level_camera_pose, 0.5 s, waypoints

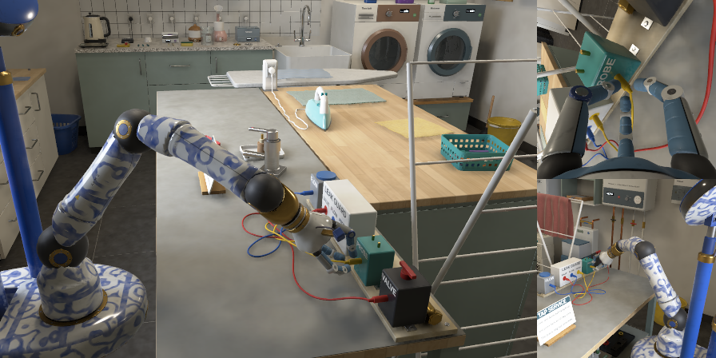R 174 568 860, 70 69 16, -68 72 -15, 22, tips 0 -18 147, 18 10 147, -17 8 147. Base. Camera 634, 1 41 91, 100 -2 0
R543642465570569516432572485022t500500500i500500500m500500500 B500500500

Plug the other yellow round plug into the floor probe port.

R538638464570569516432572485020i497498500m502501500 B499500499
